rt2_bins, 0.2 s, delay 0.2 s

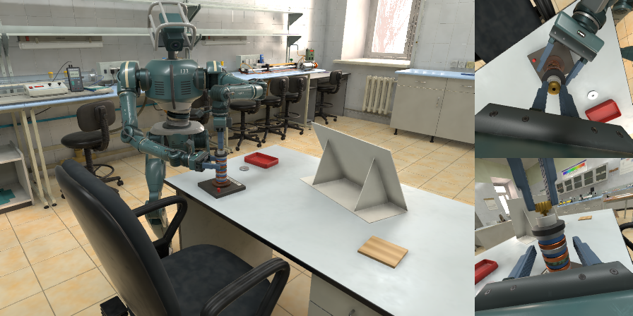R 541 201 114, 42 91 1, 91 -42 0, 72. L 543 203 195, 0 1 -100, -99 15 1, 22. Base. Camera 1824 99 618, -93 12 -35, 13 99 0

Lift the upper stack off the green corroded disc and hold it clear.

0 128 128 128 128 128 128 181 129 128 128 127 128 209 255 128 128 128
